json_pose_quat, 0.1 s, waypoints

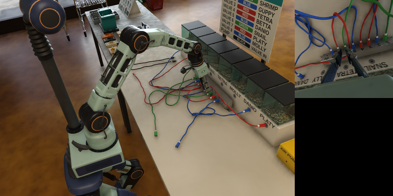R 649 160 85, 30 -1 -95, 2 100 0, 19. Base. Camera 75 -794 929, 18 75 -63, 94 -32 -10
{"arm": {"position": [0.649, 0.160, 0.085], "rotation": [0.152, 0.008, 0.988, -0.003], "gripper": 0.019}, "base": [0.000, 0.000, 0.000]}

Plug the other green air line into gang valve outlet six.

{"arm": {"position": [0.617, 0.146, 0.126], "rotation": [0.144, 0.026, 0.989, -0.003]}}
